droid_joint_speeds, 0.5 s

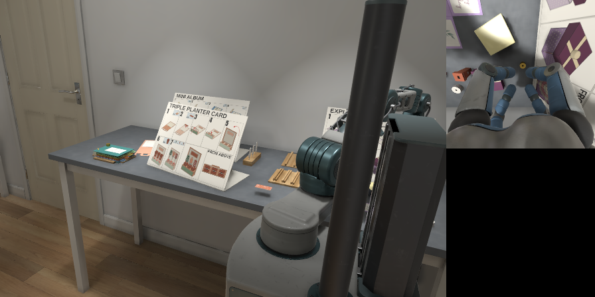R joints 107 12 52 50 1 78 16, -243 -609 93, 0 0 -100, -73 -69 0, 35, tips 0 -27 158, 27 0 157, 0 27 158, -27 0 158. Torso joints 583. Base. Camera -43 692 557, 36 -87 -33, -92 -39 3

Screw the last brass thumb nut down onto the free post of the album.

[-0.05, 0.05, 0.15, 0.12, -0.01, -0.27, 0.02, 0.83, 0.000, 0.003, 0.000, -0.002, 0.000, 0.000, 0.000, 0.001, 0.000, 0.002, 0.000, 0.000, 0.000, 0.000, 0.000, 0.000]
